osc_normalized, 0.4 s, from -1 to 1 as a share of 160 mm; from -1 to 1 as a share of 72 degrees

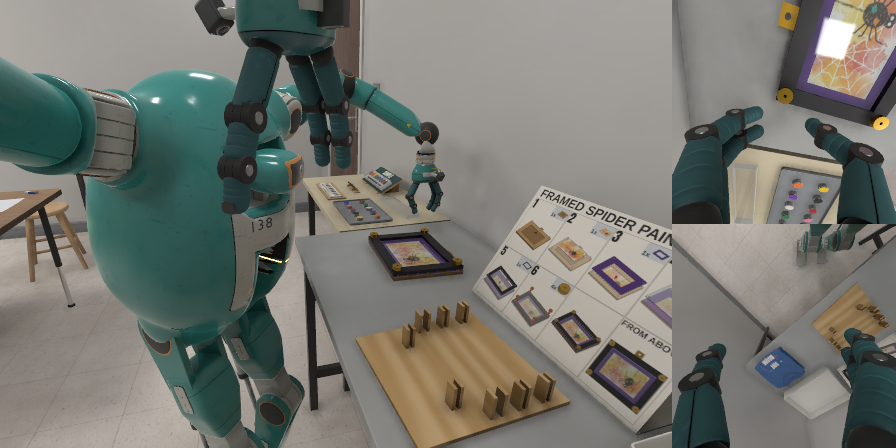R 370 -286 1195, 0 0 -100, 0 100 0, 126, tips 0 -75 146, 12 74 147, -12 74 147. L 303 607 869, 4 -1 -100, -66 -75 -2, 46, tips 0 32 145, 12 -31 146, -12 -30 146. Base. Camera 529 -545 1264, -39 84 -37, 91 42 -1

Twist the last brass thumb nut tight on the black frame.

[0.000, 0.000, 0.000, 0.000, 0.000, 0.000, -1.00, 0.000, 0.000, 0.000, 0.000, 0.000, 0.000, 0.000, 0.000, 0.000, -0.124, 0.156, 0.430, 0.004, 0.001, -0.001, 0.05, 0.000, 0.000, 0.000, 0.000, 0.000, 0.000, 0.000, 0.000, 0.000, 0.000, 0.000, 0.000]
